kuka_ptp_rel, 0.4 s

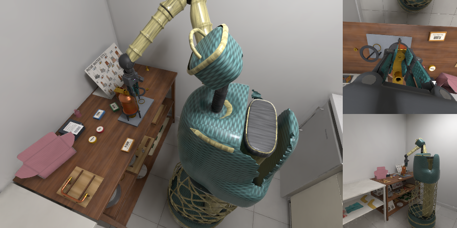R joints 151 34 28 127 -55 -54 68, 571 -195 287, 0 1 -100, 25 97 0, 21. Torso joints 669. Base. Camera 52 490 1091, 23 -58 -78, -94 -35 -1

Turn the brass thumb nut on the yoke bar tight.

PTP_REL {A1 4.27, A2 -8.83, A3 -7.57, A4 -0.10, A5 10.19, A6 7.41, A7 36.41}
GRIP(0.0)
